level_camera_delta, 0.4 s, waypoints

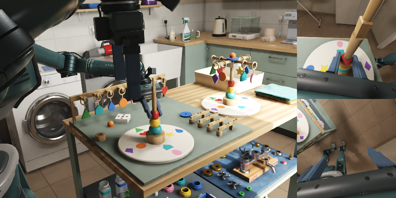R -46 135 470, 0 100 0, 28 0 -96, 110. L 4 388 914, 29 61 -73, -93 0 -37, 30. Base. Camera 1372, -2 34 94, 100 5 0

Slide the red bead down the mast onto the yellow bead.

R500500500 L500500500500500500514 B500500500
